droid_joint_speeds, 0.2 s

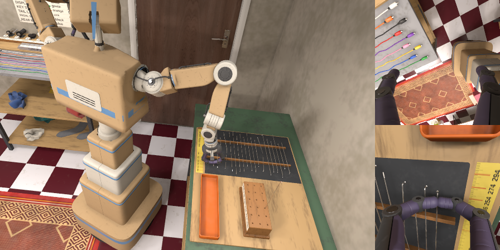R joints 139 56 114 126 25 -21 -14, 92 -589 19, 9 -21 -97, -39 89 -23, 0, tips 0 -6 129, 0 6 130. L joints -21 131 18 104 -70 34 -145, 349 468 245, 0 0 -100, -1 -100 0, 126, tips 0 75 146, 0 -74 147. Torso joints 542. Base. Camera -744 -770 1030, 68 28 -68, 46 -88 9

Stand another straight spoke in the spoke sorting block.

[0.04, -0.29, -0.14, -0.12, -0.02, 0.72, 0.17, 1.00, 0.000, 0.005, -0.003, 0.000, -0.011, -0.008, 0.00, 0.00, 0.00, 0.00, 0.00, 0.00, 0.00, 0.00, 0.000, 0.000, 0.000, 0.000, 0.000, 0.000, 0.000, 0.000, 0.000, 0.00]
